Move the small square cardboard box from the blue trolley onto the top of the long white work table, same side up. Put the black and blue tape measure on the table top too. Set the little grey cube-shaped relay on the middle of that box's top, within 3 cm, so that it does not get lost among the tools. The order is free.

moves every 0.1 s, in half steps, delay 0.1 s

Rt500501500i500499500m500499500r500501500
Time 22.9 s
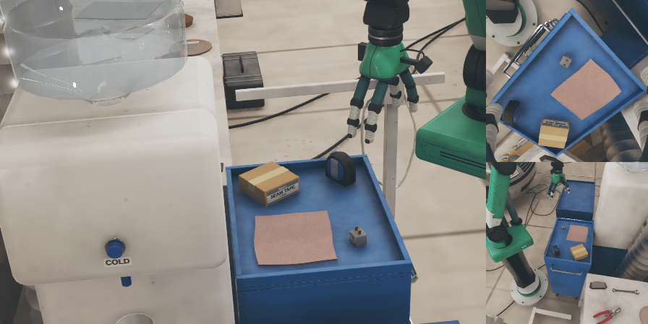C529 R552669581500600500435500424126t518426647i518574647m482574647r482426647e600600639

R499510514501502502500t500512500i500488500m500488500r500512500
R498528534506504508500
R496544559511506513500t500510499i500490499m500490499r500510499
R496558575513508515500t500506499i500490499m500490499r500510499
R496564583515510516500t500506500i500489500m500489500r500511500
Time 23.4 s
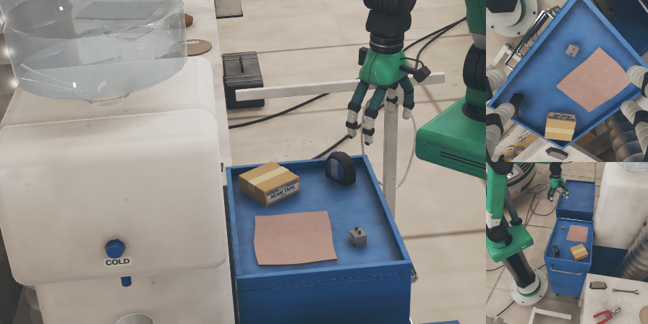C529 R551677592493600506432500427102t518440646i518559647m482559647r482441647e604598644

R495566585517512516500t500506500i500488500m500488500r500512500
R495566585518512517500t500506500i500488500m500488500r500512500
R494566583517510516500t500507500i500488500m500488500r500512500
R494566585517510514500t500508500i500495500m500495500r500505500
R493566587519510515500t500509500i500495500m500495500r500505500
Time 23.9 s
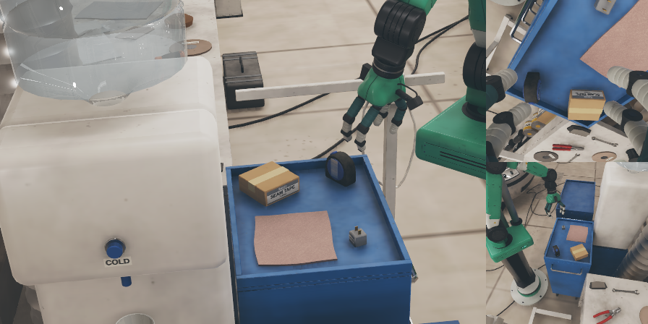C529 R549694614480596522425500434075t518451646i518542647m482542647r482458647e606596648

R494566585519510515500t500509500i500496500m500496500r500504500
R496566583519510515500t500498500i500498500m500498500r500502500
R495562579517510514500t500507500i500484498m500484498r500516498
R495556571516508512500t500505500i500499500m500499500r500501500
R496548559514508510500t500513499i500486498m500486498r500514498
